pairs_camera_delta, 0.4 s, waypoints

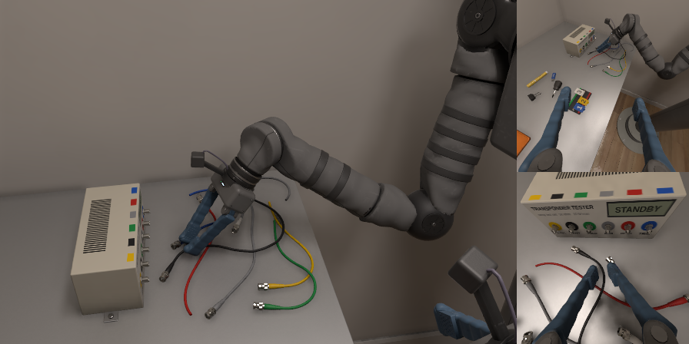R -131 138 1040, -59 77 25, -36 -53 77, 19. L 141 176 552, -37 12 92, 89 -23 39, 124. Camera 726, -1 -82 -57

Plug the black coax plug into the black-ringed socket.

R: position x=-5 y=-17 z=-21 rotation rx=-0.8 ry=-15.5 rz=-9.9 grip=+3 | L: position x=+0 y=+0 z=+0
